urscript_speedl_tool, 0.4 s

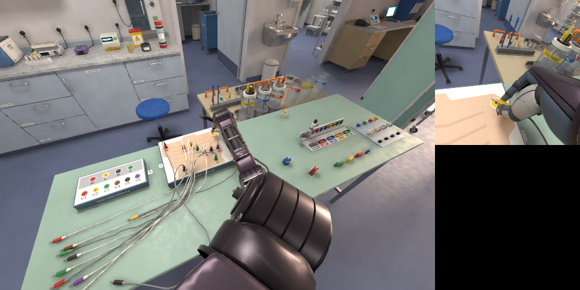R -21 546 603, -33 94 10, 30 0 95, 2, tips 13 28 104, 13 47 106, 6 37 55, -8 35 49, -18 35 44. Base. Head -56 48. Camera 1482, 0 74 67, 100 0 0

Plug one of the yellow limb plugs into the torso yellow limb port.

speedl(in_tool([-0.080, 0.023, -0.045, -0.25, 0.01, 0.69]), a=5)
rq_move(255)
set_thumb([0.000, 0.005, -0.003])
set_index([0.002, -0.006, -0.003])
set_middle([0.000, 0.000, 0.000])
set_ring([-0.002, 0.001, -0.002])
set_little([0.000, 0.000, 0.000])
set_base([0.000, 0.000, 0.000])
set_head([0.00, 0.00])
